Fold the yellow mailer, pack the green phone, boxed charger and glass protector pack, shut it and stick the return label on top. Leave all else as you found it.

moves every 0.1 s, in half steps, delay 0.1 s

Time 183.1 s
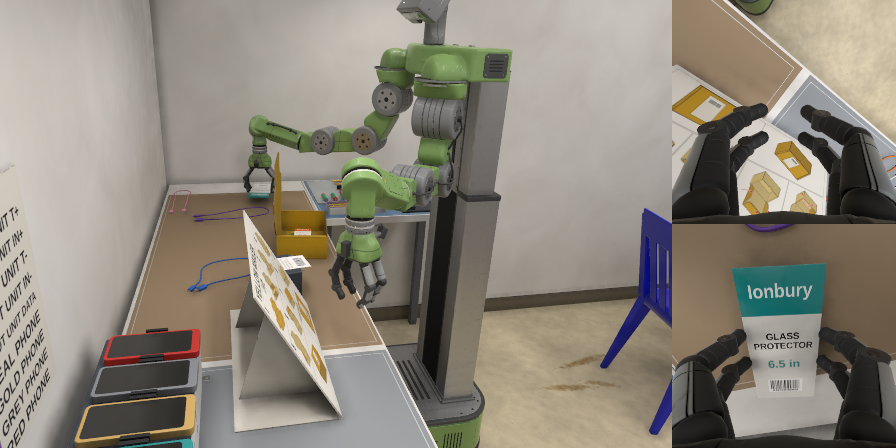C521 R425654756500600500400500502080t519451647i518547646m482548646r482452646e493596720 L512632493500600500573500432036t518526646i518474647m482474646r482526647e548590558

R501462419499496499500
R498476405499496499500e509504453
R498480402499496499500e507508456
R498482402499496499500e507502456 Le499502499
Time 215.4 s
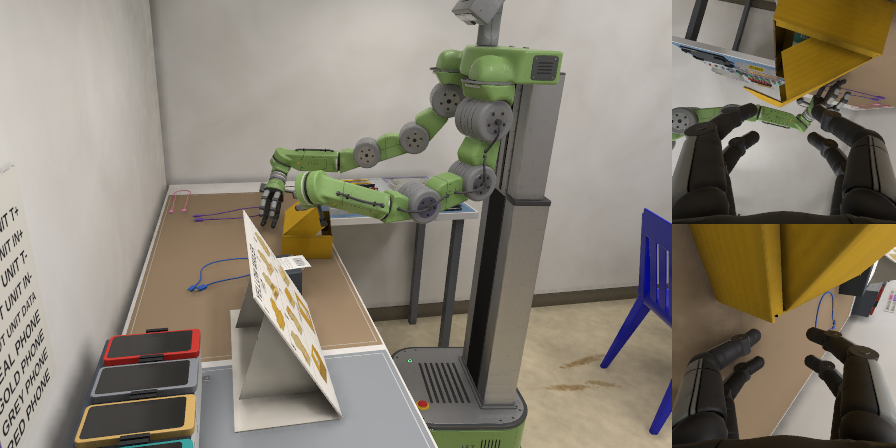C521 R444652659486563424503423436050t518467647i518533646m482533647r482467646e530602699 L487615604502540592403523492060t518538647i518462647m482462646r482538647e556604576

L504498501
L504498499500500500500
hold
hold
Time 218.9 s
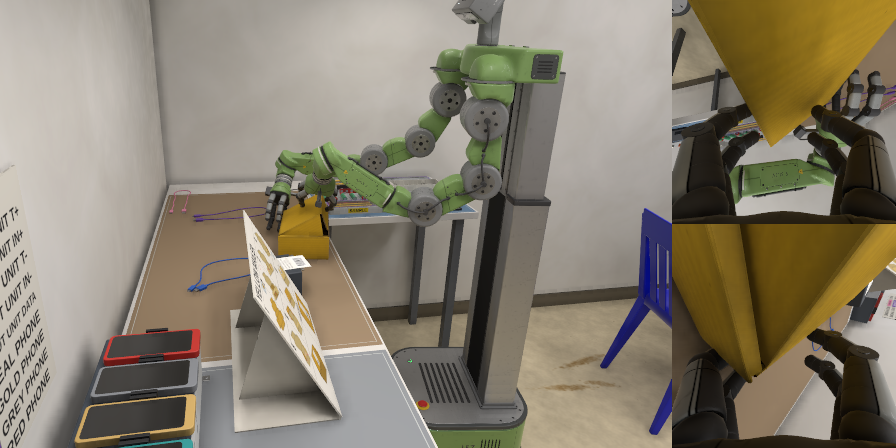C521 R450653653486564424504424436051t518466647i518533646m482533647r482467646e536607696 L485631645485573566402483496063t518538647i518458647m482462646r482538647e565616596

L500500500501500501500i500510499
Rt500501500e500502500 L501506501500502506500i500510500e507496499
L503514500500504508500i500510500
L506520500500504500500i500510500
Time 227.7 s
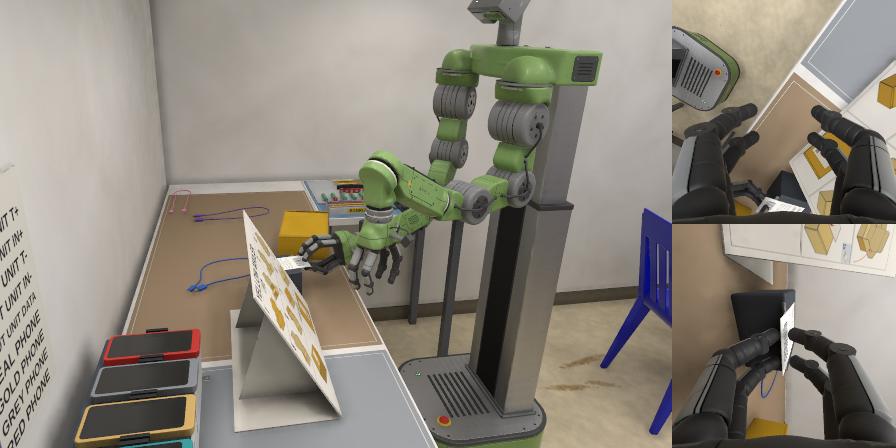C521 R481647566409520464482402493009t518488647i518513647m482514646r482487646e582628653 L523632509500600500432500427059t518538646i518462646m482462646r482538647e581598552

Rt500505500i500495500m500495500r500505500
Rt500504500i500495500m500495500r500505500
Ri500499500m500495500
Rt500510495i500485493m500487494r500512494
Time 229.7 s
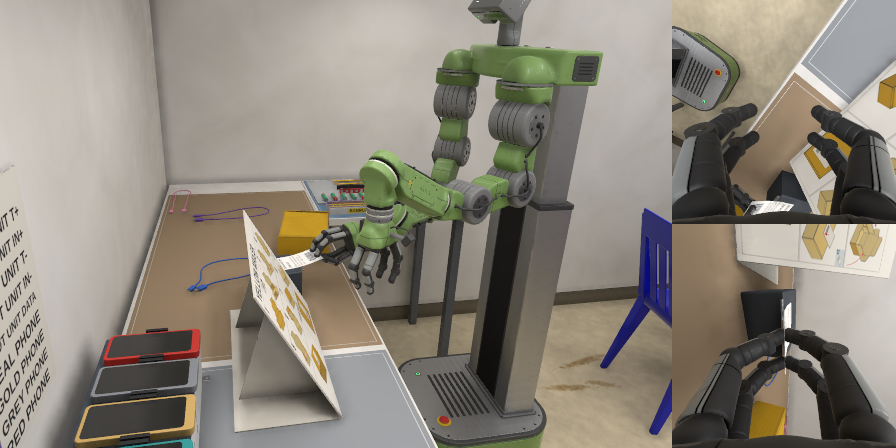C521 R490643570411529465474404489000t518496645i518506646m482506646r482496645e586628657 L523632509500600500432500427059t518538646i518462646m482462646r482538647e581598552

R540452517511500472500
R537440517512500467500
R531434514514500466500
R520430508515500464500
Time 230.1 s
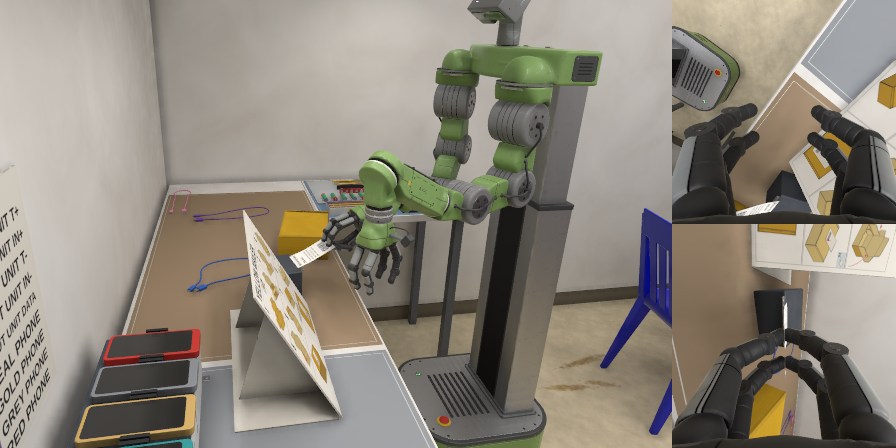C521 R498635573418547468456412483000t518496645i518506646m482506646r482496645e587624658 L523632509500600500432500427059t518538646i518462646m482462646r482538647e581598552

R510428507515502464500
R497430523514504466500
R486434545512508470500
R475448574508512480500
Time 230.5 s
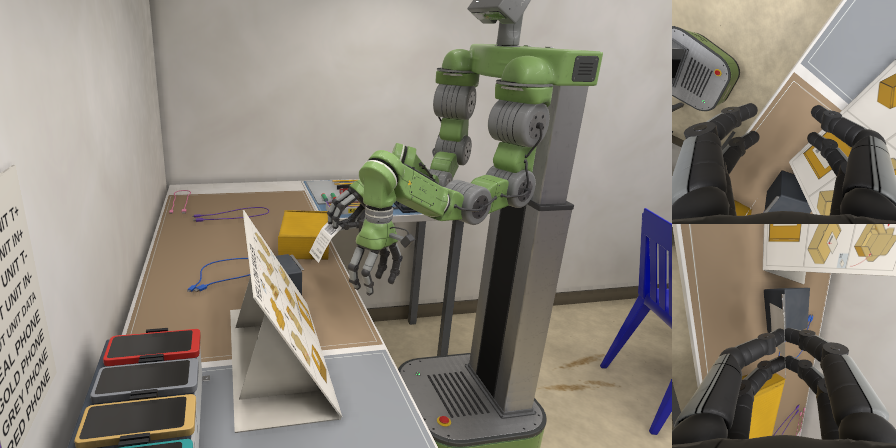C521 R501622575432568474437427475000t518496645i518506646m482506646r482496645e581615650 L523632509500600500432500427059t518538646i518462646m482462646r482538647e581598552

R468462595503514491500
R463474606500516497500
R463478606500518497500t500522486m500468477r500530480
R464486608501518499500
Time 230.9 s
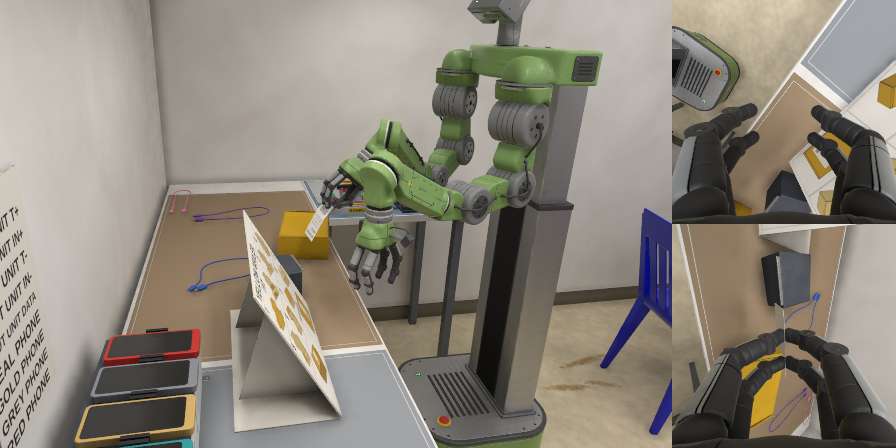C521 R496614590436575480429433478000t518496645i518506646m482506646r482496645e577611652 L523632509500600500432500427059t518538646i518462646m482462646r482538647e581598552

R464492608501518499500
R464500608501518499500
R464504608501518499500e497508528
R466512606501516499500e497512528
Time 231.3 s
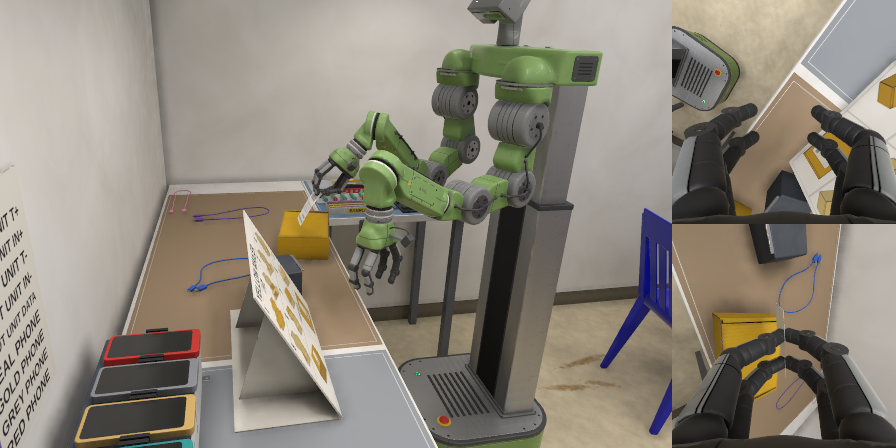C521 R487612615436576489425435488000t518496645i518506646m482506646r482496645e577611659 L523632509500600500432500427059t518538646i518462646m482462646r482538647e581598552

R466516606501516499500e497514525
R466520606501516499500
R468518598500516500500
R479510564
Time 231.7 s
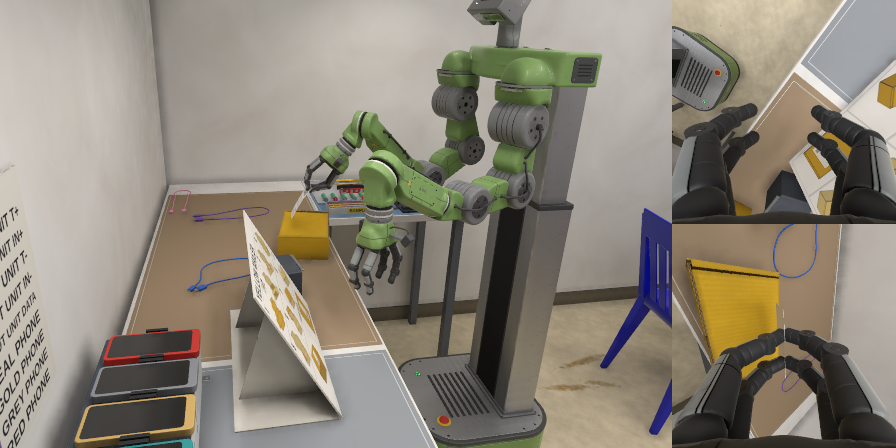C521 R480616636436577496423436496000t518496645i518506646m482506646r482496645e577613665 L523632509500600500432500427059t518538646i518462646m482462646r482538647e581598552

R493504527501506501500
hold
hold
R503498500
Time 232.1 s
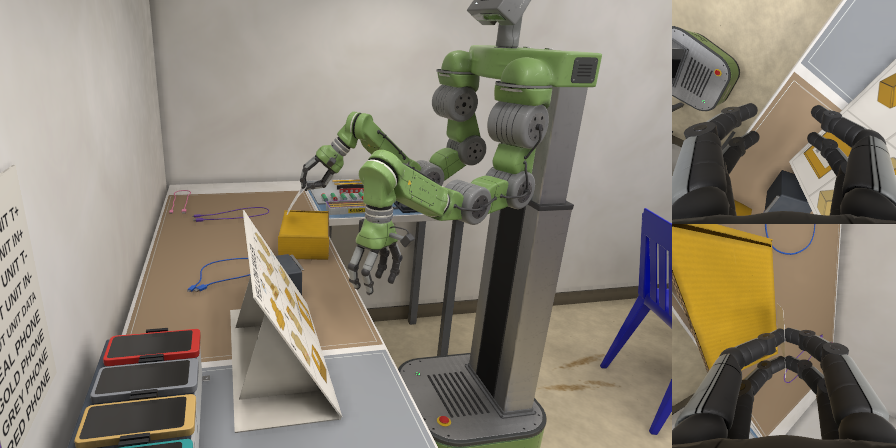C521 R478617645436577499423436499000t518496645i518506646m482506646r482496645e577614667 L523632509500600500432500427059t518538646i518462646m482462646r482538647e581598552

hold
R501508499
R503526494
R507538493500502497500
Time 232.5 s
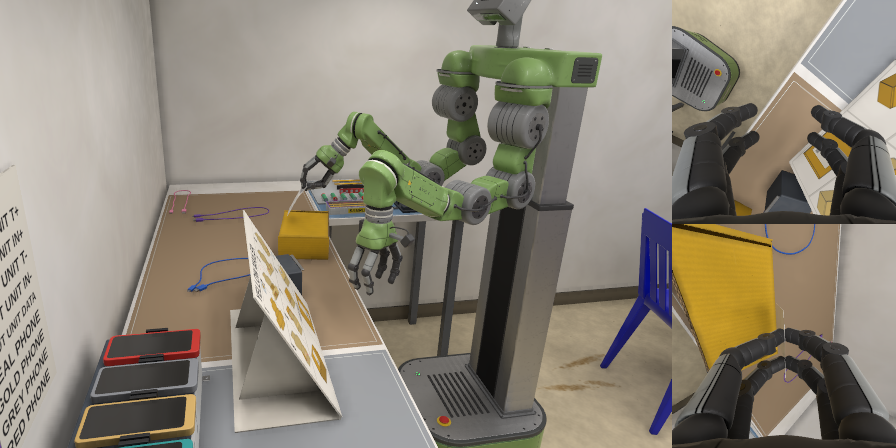C521 R478617644436576500424436499000t518496645i518506646m482506646r482496645e577614667 L523632509500600500432500427059t518538646i518462646m482462646r482538647e581598552

R510534496500502494500
R517528500500500489500
R524526501500498483500
R525528503500500477500
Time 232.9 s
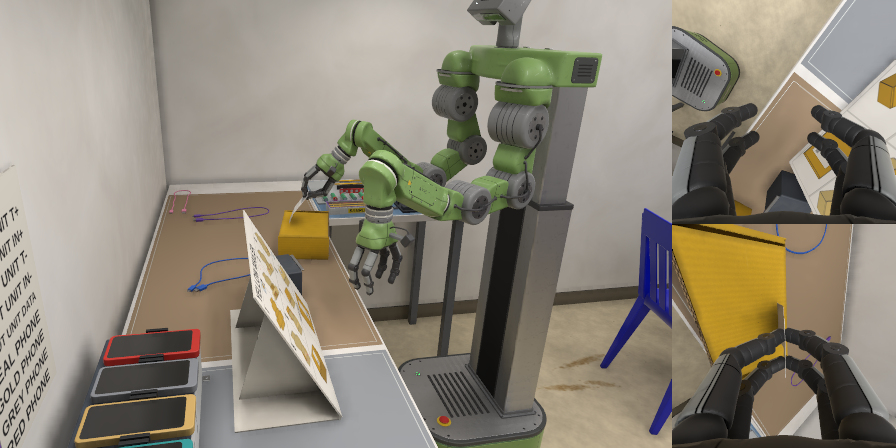C521 R479625643439579500421439500000t518496645i518506646m482506646r482496645e579615667 L523632509500600500432500427059t518538646i518462646m482462646r482538647e581598552

R520530503501500473500
R513532501500500472500
R507536501500500472500
R504534501500500469500
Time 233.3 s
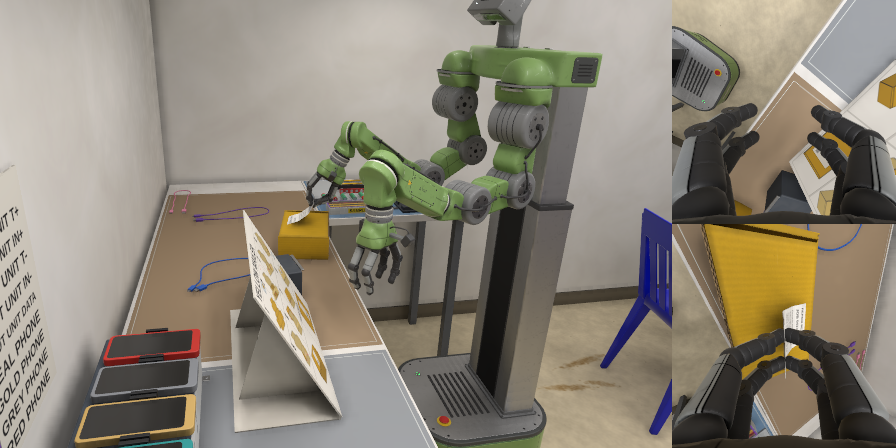C521 R484631643454589500411454499000t518496645i518506646m482506646r482496645e577612667 L523632509500600500432500427059t518538646i518462646m482462646r482538647e581598552

R501528501500500469500
R499518501500500469500t500511494i500481490m500482490r500516492
R497510503500500475500t500499500i500499500m500499500r500501500
R496502501500500477500i500501500m500501500r500499500
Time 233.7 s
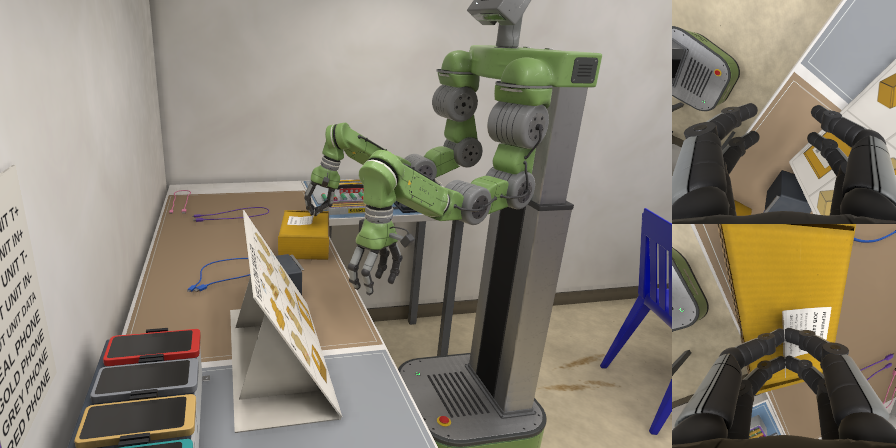C521 R484638643474597500403474500000t518496646i518506646m482506646r482496645e569607665 L523632509500600500432500427059t518538646i518462646m482462646r482538647e581598552

R497504503501500479500t500499500i500502500m500501500r500499500
R497502503501500479500t500499499i500502499m500501499r500498499
R499504501500500480500t500498500i500502500m500502500r500497500
R496506501500500480500t500495500i500505500m500504500r500495500
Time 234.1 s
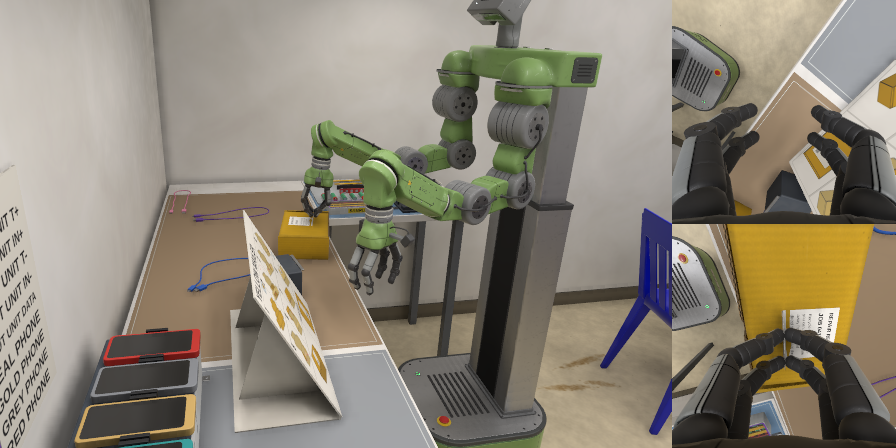C521 R484639643490599501401490499000t518494646i518508646m482508646r482494645e561601663 L523632509500600500432500427059t518538646i518462646m482462646r482538647e581598552

R496508501500500483500t500486501i500510500m500510500r500487501
R499510501500500486500t500481501i500512500m500512500r500481501
R499512501500500486500t500482501r500480501
R499512501500500486500t500487501m500506501r500485502
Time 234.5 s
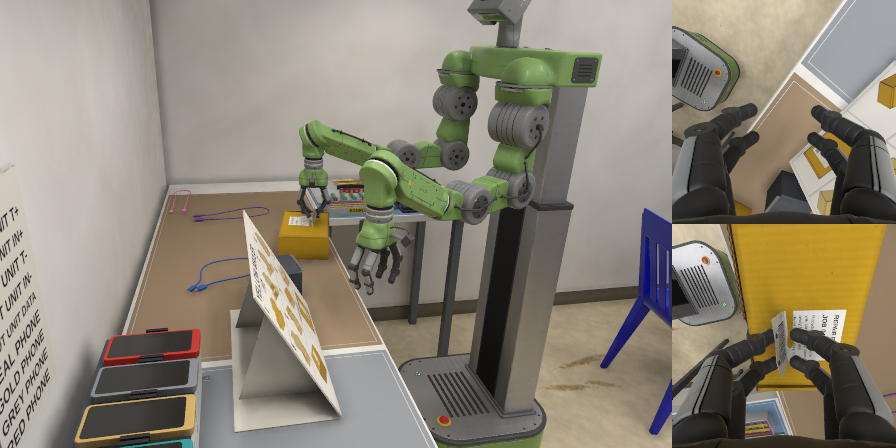C521 R483639643501600500400501499013t518486645i518515646m482514646r482487645e555595662 L523632509500600500432500427059t518538646i518462646m482462646r482538647e581598552

R497508503498500487500r500491501
R499510501500500486500t500496500i500499500m500499500
R499512501500500480500t500509498i500488496m500488496r500513497
R499508501501500482500t500519495i500476491m500476491r500528492
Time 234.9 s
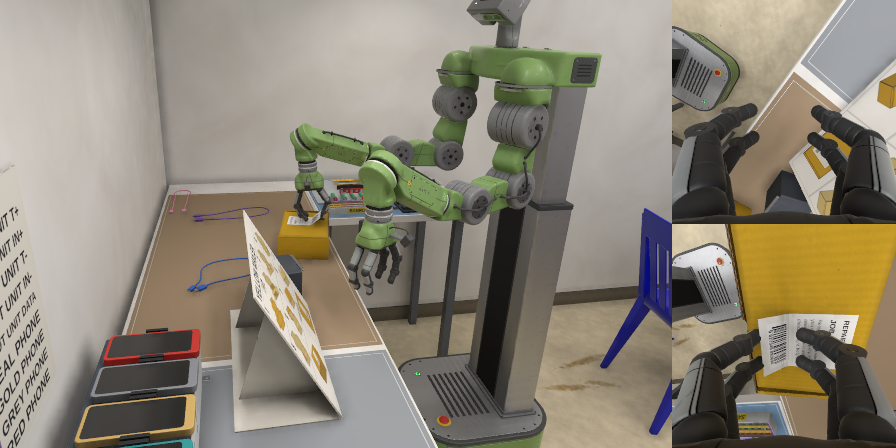C521 R483642643512599500401512499037t518469646i518521646m482522647r482469646e549592662 L523632509500600500432500427059t518538646i518462646m482462646r482538647e581598552

R499504501t500528490i500468483m500468483r500539484
R501502501t500517494i500480490m500480490r500525490
R504510501499500499500t500505499i500495499m500495499r500511497
Rt500497502i500501502m500501502r500501501
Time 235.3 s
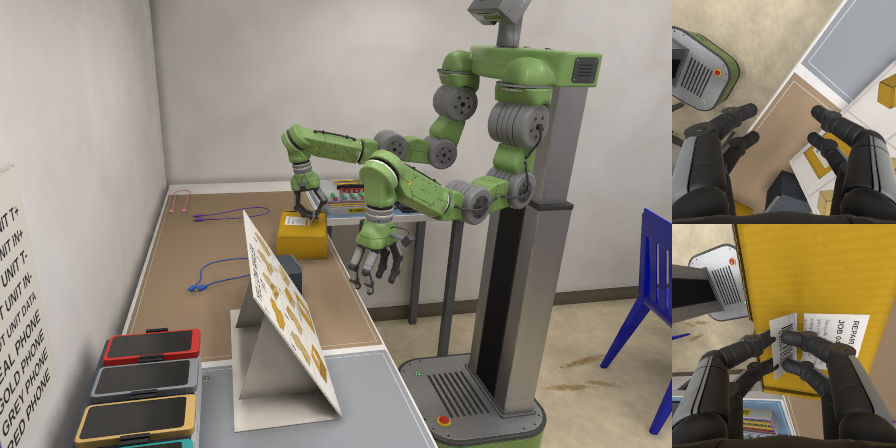C521 R482642643520598501402520500003t518487641i518505640m482505640r482487641e544588661 L523632509500600500432500427059t518538646i518462646m482462646r482538647e581598552

Rt500494502i500505503m500505503r500497502
R507512501t500495502i500508504m500508504r500497502
R507508501500500500500t500490502i500518505m500518505r500490502
R509504503500500503500t500485502i500527505m500527505r500483502 L501498501
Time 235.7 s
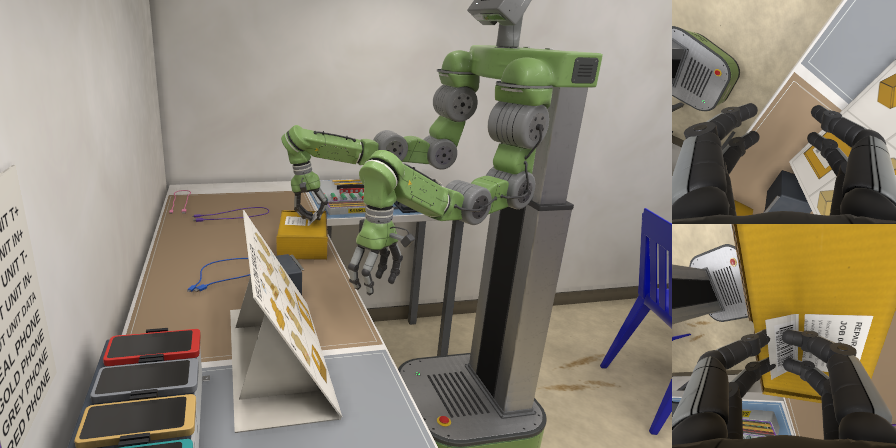C521 R483643643521598500402521500012t518480645i518508642m482508642r482482644e545588661 L523632509500600500432500427059t518538646i518462646m482462646r482538647e581598552

R510502501499500504500t500483501i500526503m500526503r500481501
R510498501499500504500t500485501i500522502m500522502r500482501
R511502503500500503500t501488501i500520502m500520502r500484501
R511504503500500503500t501490500i500518501m500518501r500486500
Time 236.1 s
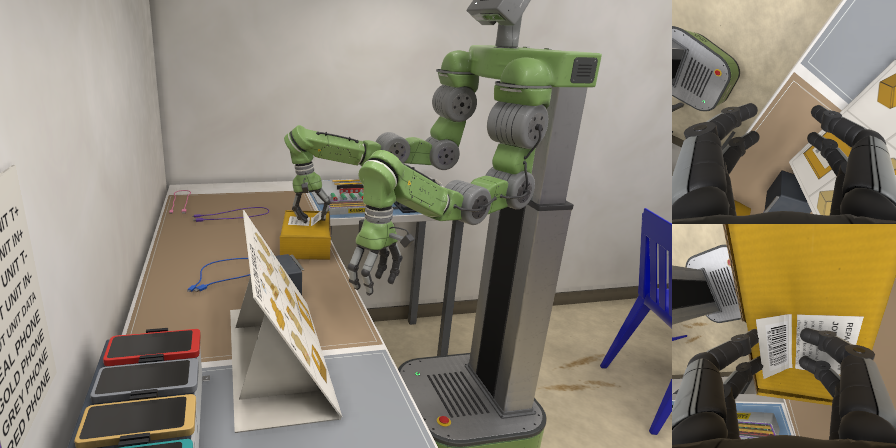C521 R483643643518598500402518500046t518466646i518528645m482528645r482468646e547590662 L523632509500600500432500427059t518538646i518462646m482462646r482538647e581598552

R511504503501500501500t500499500i500517501m500517501r500486500
R510506501501500501500t500503500i500515501m500515501r500495500
R507508501r500503500
R506508503500500500500m500508501r500506500
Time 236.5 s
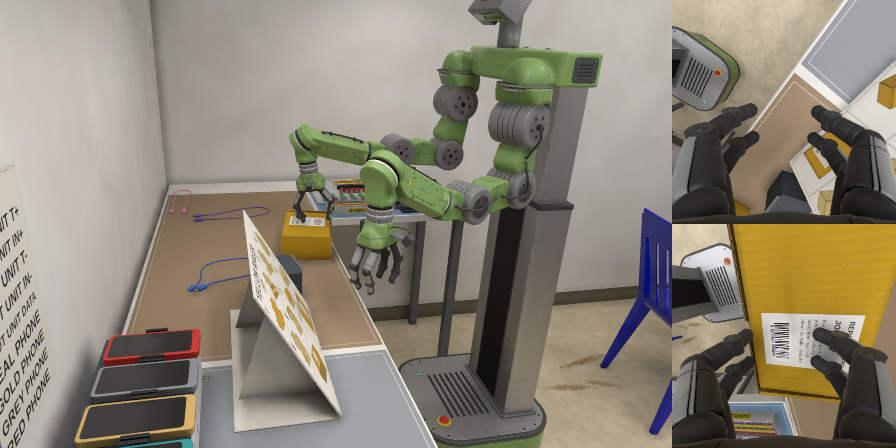C521 R485643643515599500401515500066t519459647i518541646m482541646r482456647e550591662 L523632509499600500432500427059t518538646i518462646m482462646r482538647e581598552

R507508501499500501500i500507501
R506498503499500504500t500501500i500498501m500498501r500503500
R506482503500500508500t500506499i500492500m500492500r500506499
R484474502500500514500t500513497i500479497m500479497r500517497
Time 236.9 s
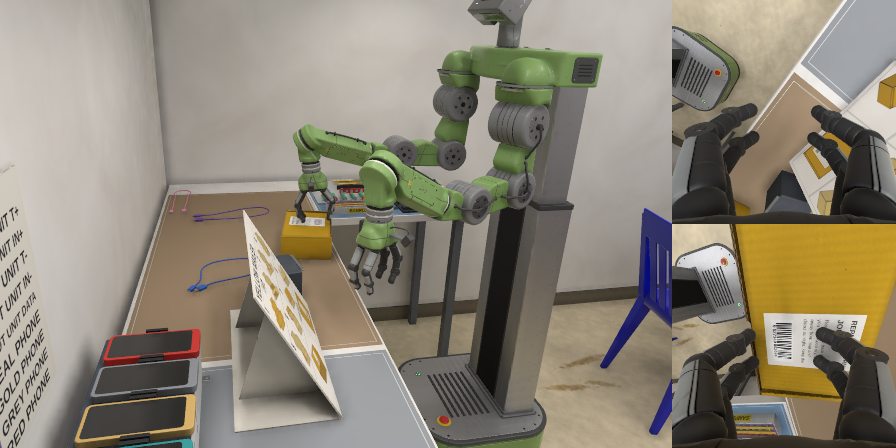C521 R486642643512599500401512499068t519461647i518544647m482544647r482461647e553592662 L523632509500600500432500427059t518538646i518462646m482462646r482538647e581598551

R455482500500500517500t500520495i500469493m500469493r500528493
R446500501500500514500t500495501i500503501m500503501r500495501
R465516502500500511500
R487524502i500517503m500517503
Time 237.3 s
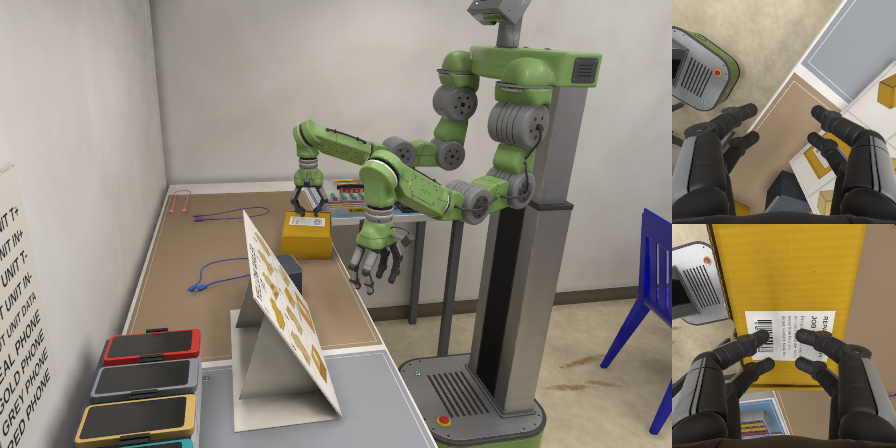C521 R479640643502600500400502500030t519476644i518521643m482521643r482480643e551593662 L523632509500600500432500427059t518538646i518462646m482462646r482538647e581598552

R499526501500500506500
R503518503
R504510501
hold
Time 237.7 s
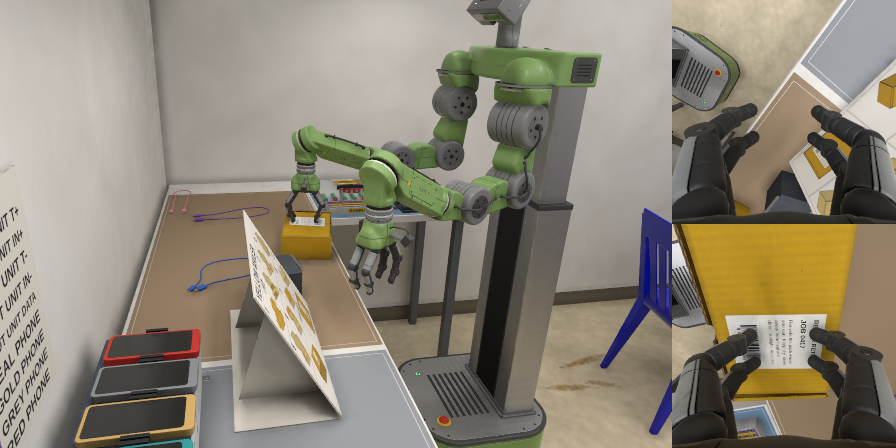C521 R477644643498600500400498500059t519463647i518537646m482537646r482463647e551597662 L523632509500600500432500427059t518538646i518462646m482462646r482538647e581598552

hold
R504472504500500497500i500501501
R509438508
R521422527499500504500
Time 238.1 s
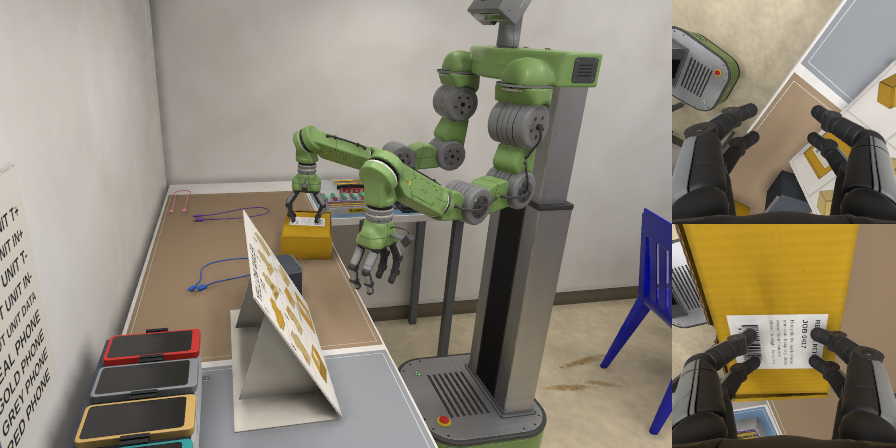C521 R477643643498600500400498500060t519463647i518538646m482538646r482462646e551596662 L523632509500600500432500427059t518538646i518462646m482462646r482538647e581598552

R540432542499500510500i500499500
R553442555499500516500
R554446559500500517500
R553450560502500518500
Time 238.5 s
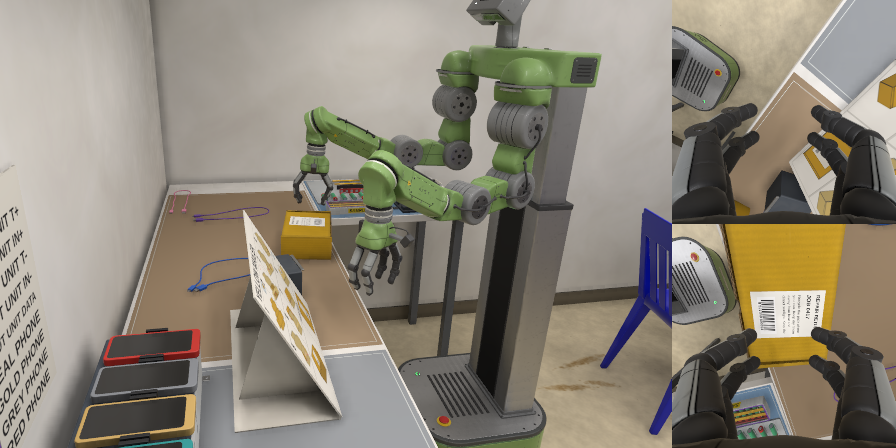C521 R483628650491600500400491500060t519463647i518538647m482538646r482462647e560592666 L523632509500600500432500427059t518538646i518462646m482462646r482538647e581598552

R549454556500500517500
R531472536502500510500
R513490515
hold
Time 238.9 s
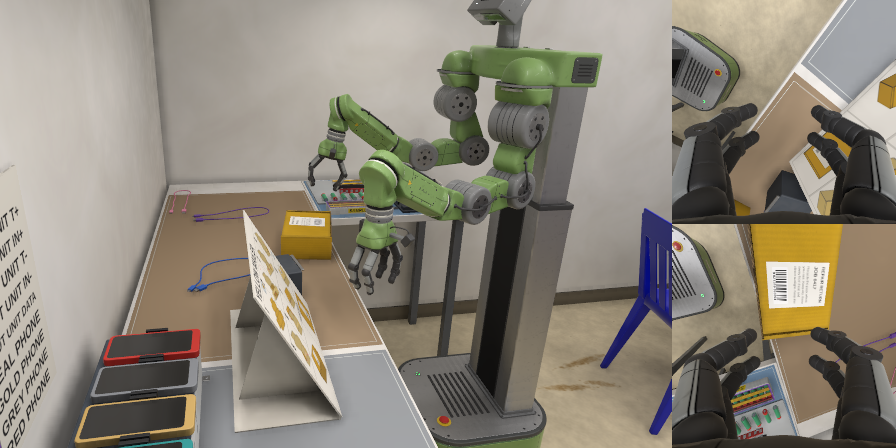C521 R492620660479598499402479499060t519463647i518538647m482538646r482462647e572596670 L523632509500600500432500427059t518538646i518462646m482462646r482538647e581598551

hold
hold
hold
R497512460499504496500t500506500i500494500m500494500r500506500 L531498474500494500500
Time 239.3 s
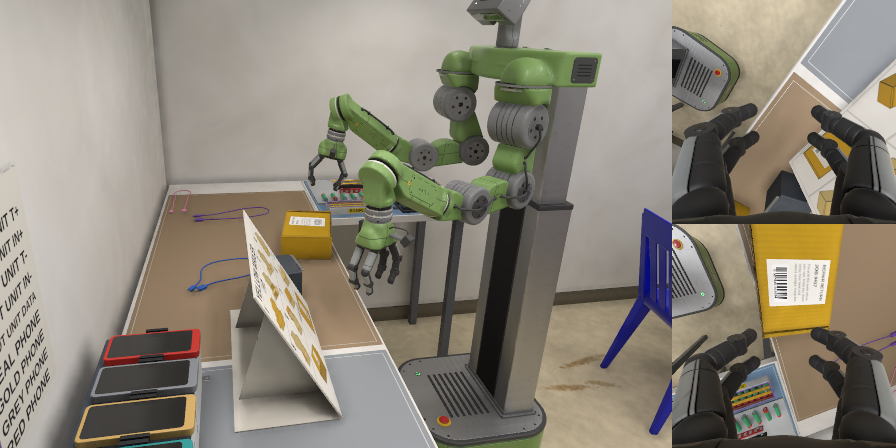C521 R492620660479598500402479499060t519463647i518538647m482538646r482462647e572596670 L522632509500600500432500427059t518538646i518462646m482462646r482538647e581598552

R488526418499508493500t500511500i500489500m500489500r500511500e466504472 L559498446500486500500e530486487
R481530394498510490500t500512500i500488500m500488500r500512500e454506461 L573500431500482500500e535480484
R482530393498512490500t500512500i500487500m500488500r500512500 L574500430500482500500
R483532394498512490500t500512500i500487500m500488500r500512500 L576500434500482500500
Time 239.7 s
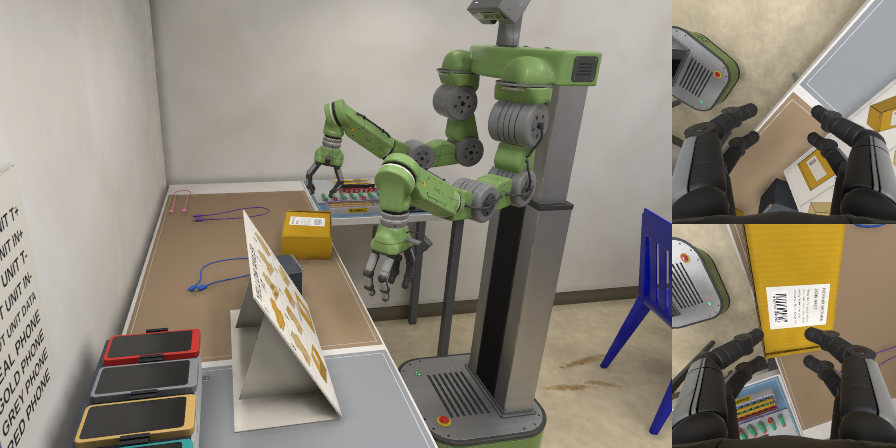C521 R490624647484599501401484504042t519472647i518529647m482530647r482471647e566596665 L532632500500600500437500422059t518538646i518462646m482462646r482538647e585595549

R482532396497510492500t500505500i500494500m500490500r500507500 L576498437500482500500
R482530396497510492500t500504500i500494500m500495500r500505500 L577496438499484499500
R483528403496510493500t500503499i500496499m500498499r500503499 L577496438499484499500
R491516438497506497500t500509497i500487495m500490496r500511496 L577500441499482499500
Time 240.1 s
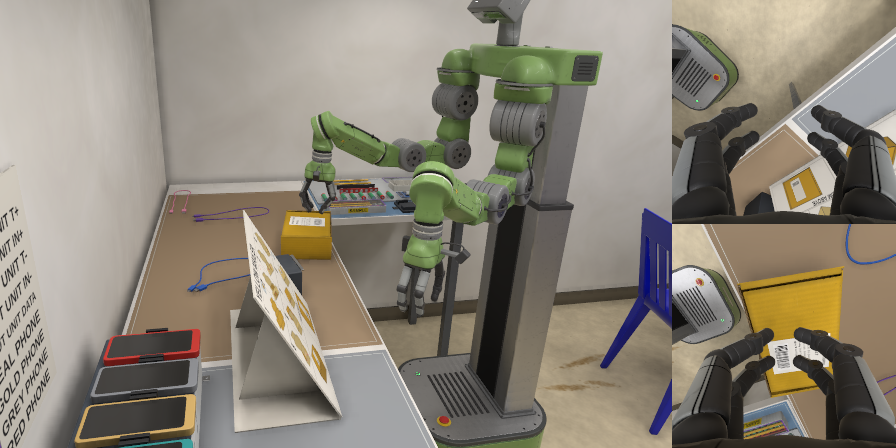C521 R486631626492600501401492512021t519482647i518519647m482518647r482481647e557593656 L547632486499600500448500415059t518538646i518462646m482462646r482538647e591595544

R497504477t500502499i500496498m500497499r500503499 L573500445499484499500
Rt500505498i500491497m500491497r500508497 L549496467499490499500
Rt500496501i500506502m500504502r500496502
L503496503
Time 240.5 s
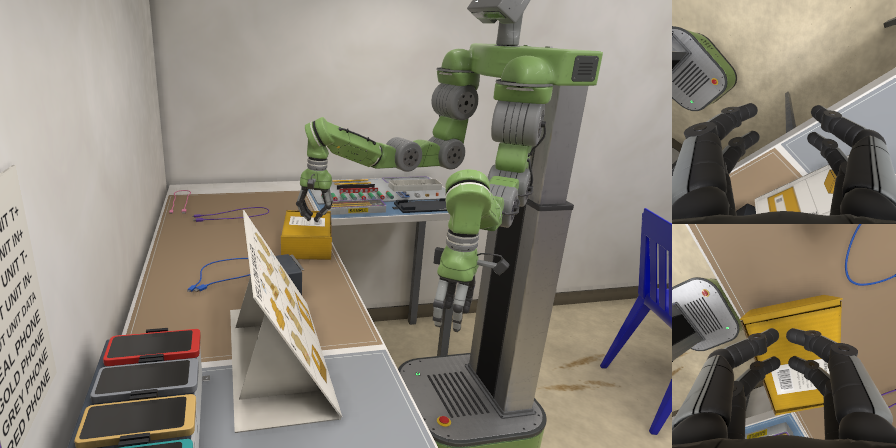C521 R484633617494600501401494514008t519487645i518511644m482513644r482488645e554592652 L560633475500600500456500410059t518538646i518462646m482462646r482538647e595595539

Rt500496502
Ri500503501
hold
R503500500
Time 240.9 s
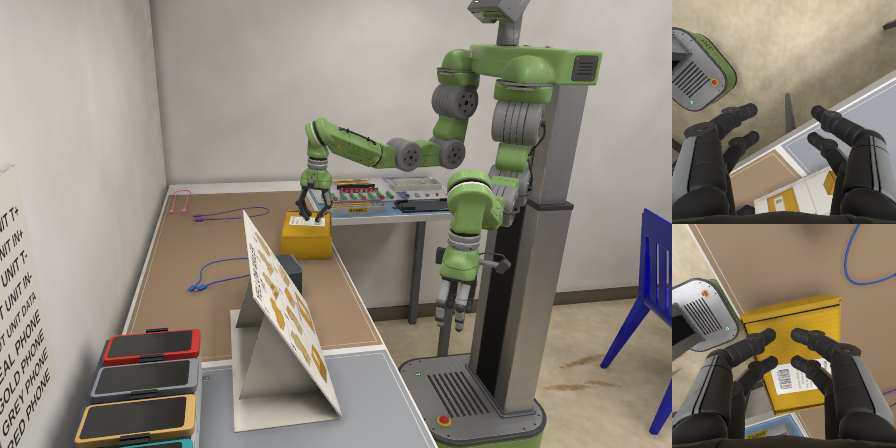C521 R484633617494600500401494515016t519484646i518516646m482516646r482484646e554592652 L560632475500600500457500410059t518538646i518462646m482462646r482538647e595595539

R501500501
hold
hold
hold
hold
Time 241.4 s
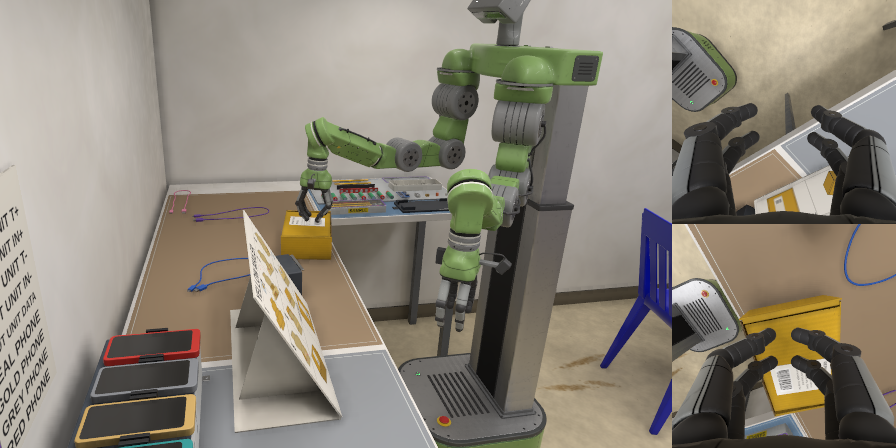C521 R484633617494600500401494514017t519484647i518516646m482516646r482484646e554592652 L561632475500600500457500410059t518538646i518462646m482462646r482538647e595595539

B507500500
B518501500
B531501500
B541500499
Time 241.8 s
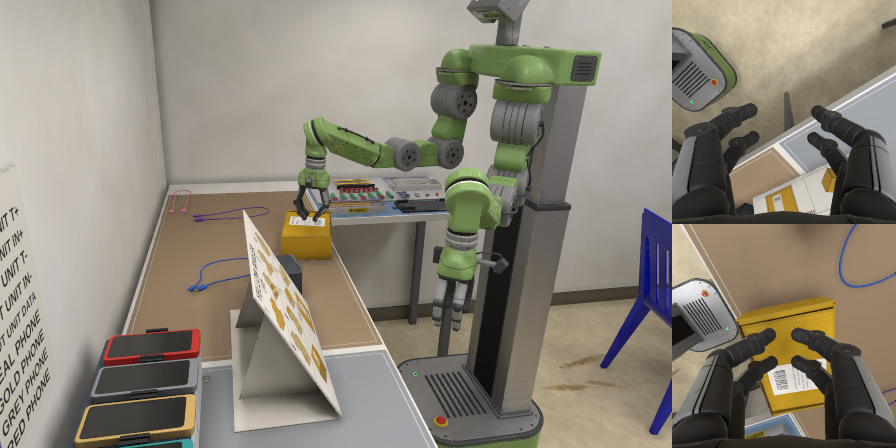C521 R481632616493600500401493514017t519484647i518516646m482516646r482484646e551592651 L558632474500600500457500410059t518538646i518462646m482462646r482538647e592595539

B548500499
B549500499
B546501499
B539501499
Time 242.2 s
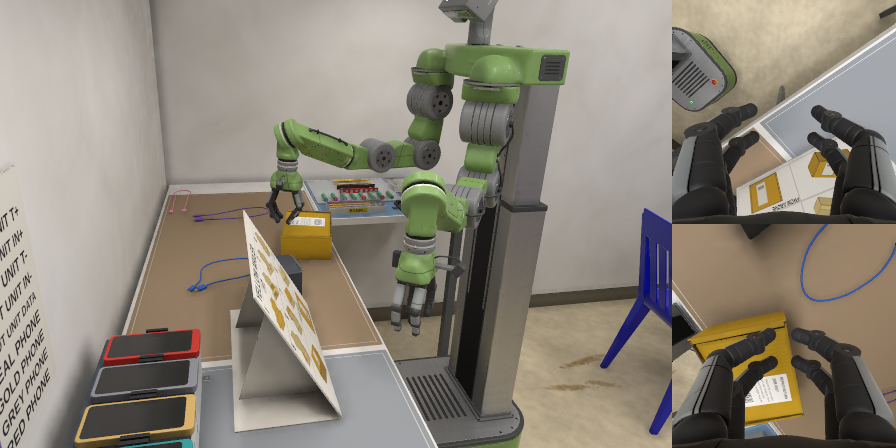C521 R460634613494600501401494515017t519484647i518516646m482516646r482484646e533592647 L536633470501600500457500410059t518538646i518462646m482462646r482538647e574595535

B529501499
B515500500
hold
hold
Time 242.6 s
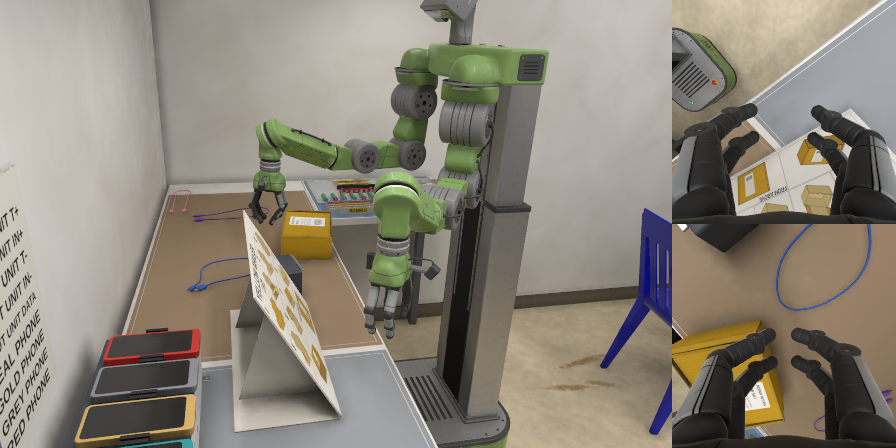C521 R450634611494600501401494515017t519484647i518516646m482516646r482484646e522592645 L526633468501600500456500410059t518538646i518462646m482462646r482538647e562595533

hold
hold
hold
hold
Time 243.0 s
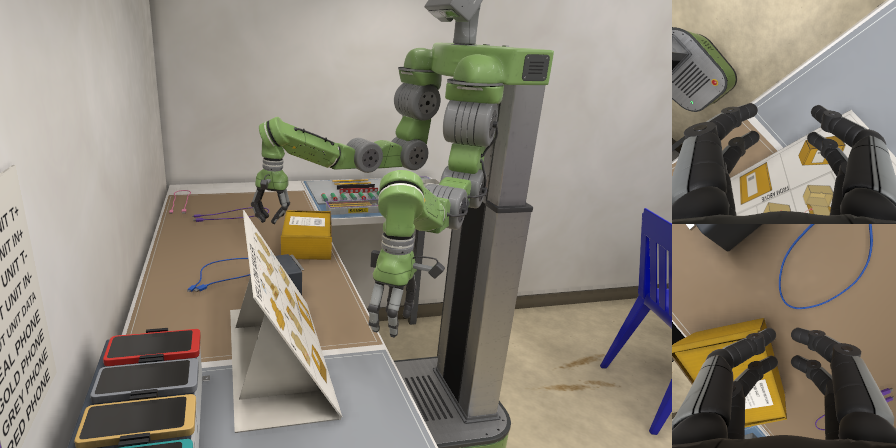C521 R452633611493600500401493515017t519484647i518516646m482516646r482484646e521592645 L528632469500600500457500410059t518538646i518462646m482462646r482538647e562595533

hold
hold
R503498497
R497510463500504497500
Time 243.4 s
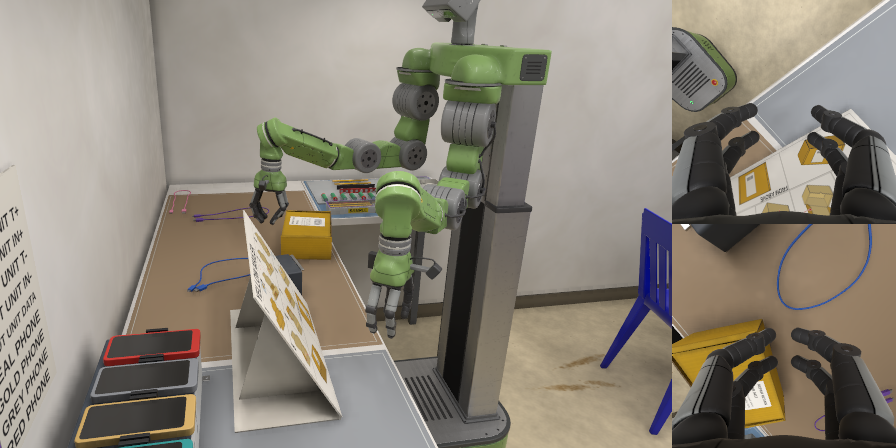C521 R451633611494600500401494515017t519484647i518516646m482516646r482484646e521592645 L527632468500600500457500410059t518538646i518462646m482462646r482538647e562595533

R488524427499508493500
R485536412498508490500
R488544421499506493500
R495556451497504497500
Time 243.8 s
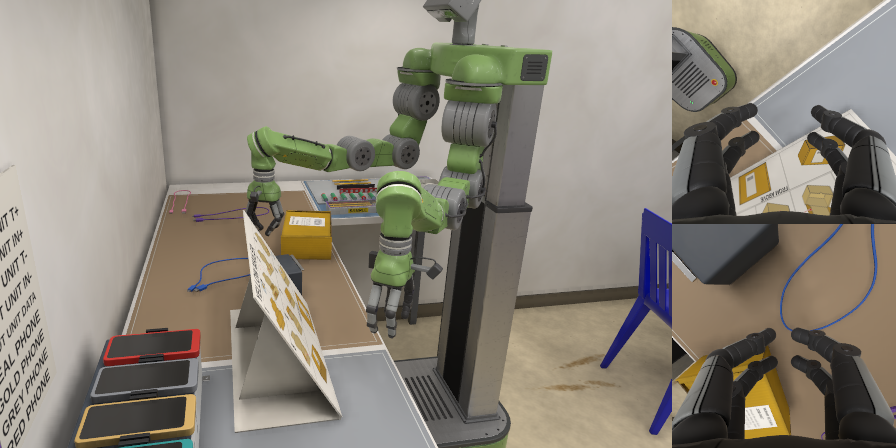C521 R449639597499600501402499519017t519484647i518516646m482516646r482484646e515589638 L527633468500600500456500410059t518538646i518462646m482462646r482538647e562595533

R501566482
R503572500
R503568503
R500544503
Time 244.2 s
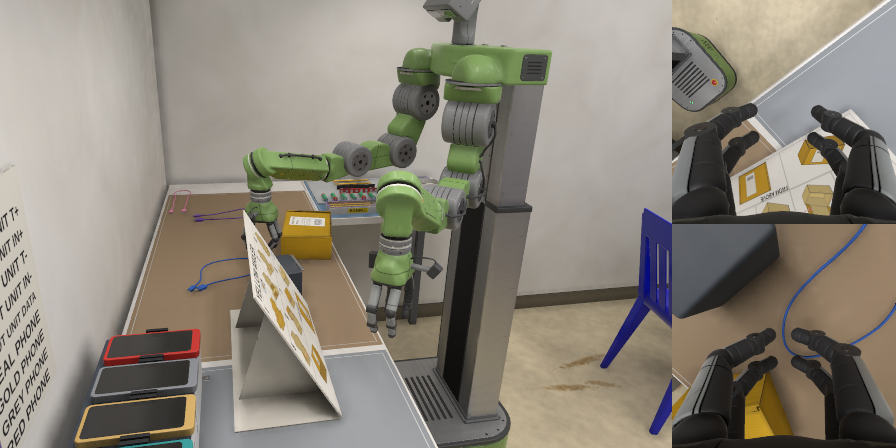C521 R448653593500600500402500521017t519484647i518516646m482516646r482484646e513592634 L527632469500600500457500410059t518538646i518462646m482462646r482538647e562595533

hold
hold
hold
R503498503
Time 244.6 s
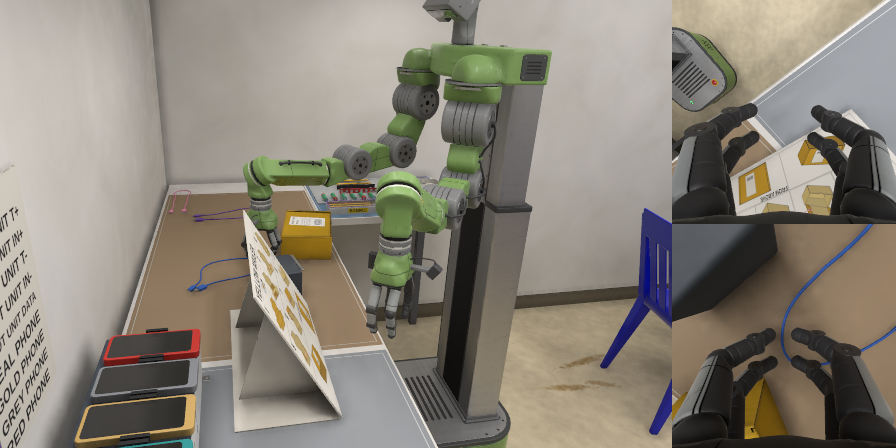C521 R448657592500600500402500521017t519484647i518516646m482516646r482484646e513595635 L527633468500600500457500410059t518538646i518462646m482462646r482538647e562595533

hold
hold
R501498504
hold
hold
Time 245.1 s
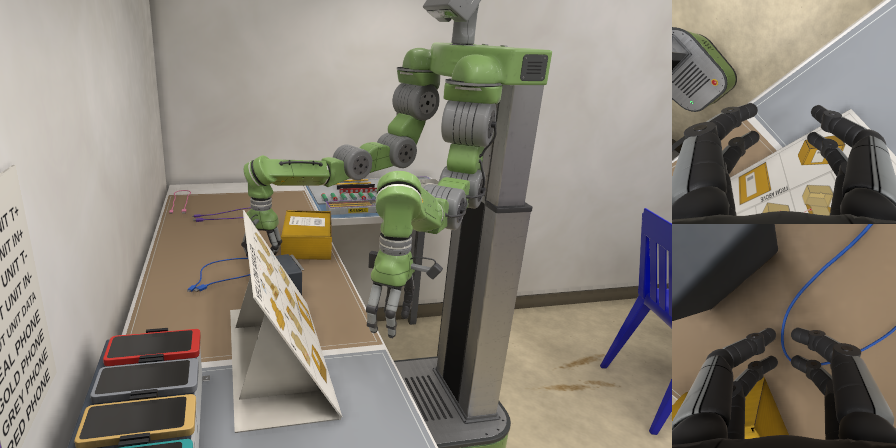C521 R448657593500600500402500521017t519484647i518516646m482516646r482484646e513595635 L527632468500600500457500410059t518538646i518462646m482462646r482538647e562595533

hold
R501512501
R501524501
R501530501501500499500
R500526500
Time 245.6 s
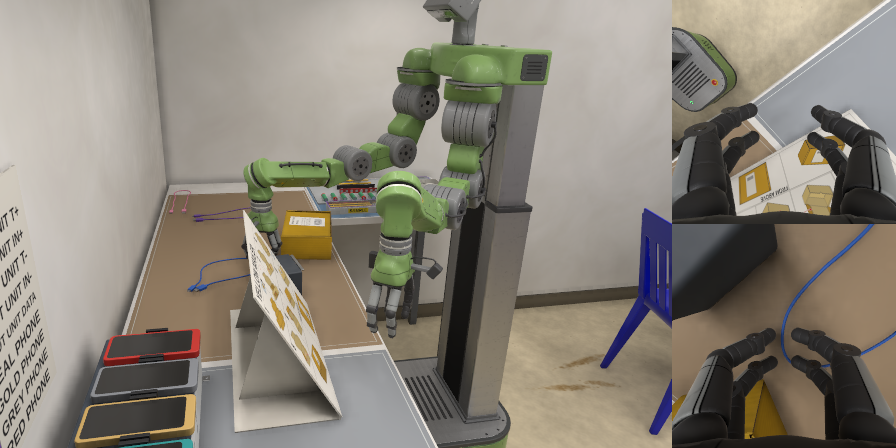C521 R448659593500600500402500521017t519484647i518516646m482516646r482484646e513596635 L527632468500600500457500410059t518538646i518462646m482462646r482538647e562595533

R500516500
R501506501
Re500508500
Rt500503500i500498500m500498500r500502500
